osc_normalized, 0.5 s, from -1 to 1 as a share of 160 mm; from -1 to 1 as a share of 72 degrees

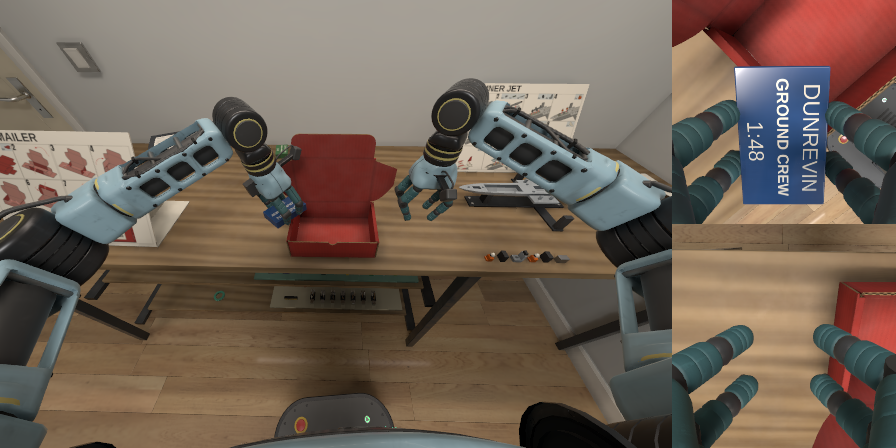R 482 -215 984, 1 2 -100, 6 100 2, 35, tips 18 -26 131, 19 26 131, -19 26 131, -19 -26 131. L 529 93 962, 13 -14 -98, -75 -67 0, 48, tips 19 31 130, 19 -33 131, -19 -33 131, -19 32 131. Base. Head -4 48. Camera 133 -6 1341, 66 -4 -75, -7 -100 0

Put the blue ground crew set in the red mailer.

[0.001, -0.005, -0.001, 0.000, 0.000, 0.000, 0.37, 0.000, 0.000, 0.000, 0.000, 0.000, 0.000, 0.000, 0.000, 0.000, 0.000, 0.000, 0.000, 0.045, -0.698, -0.137, -0.003, -0.003, -0.435, 0.40, 0.000, 0.000, 0.000, 0.000, 0.000, 0.000, 0.000, 0.000, 0.000, 0.000, 0.000, 0.000, 0.000, 0.000, 0.000, 0.000, 0.000]
